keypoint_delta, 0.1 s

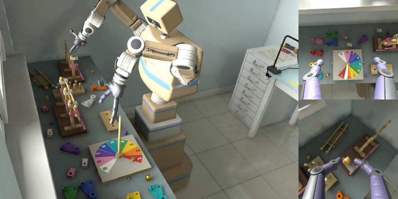R -423 827 1616, -52 83 20, 34 0 94, 29, tips 0 -23 146, 0 22 147. L -117 738 926, -34 93 -16, -43 0 90, 126, tips 0 75 146, 0 -74 147. Base. Camera 1051, 5 58 81, 100 -9 0

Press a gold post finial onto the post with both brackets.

R500492500503500509496500490t500505500i500495500 L500500500 B500500500
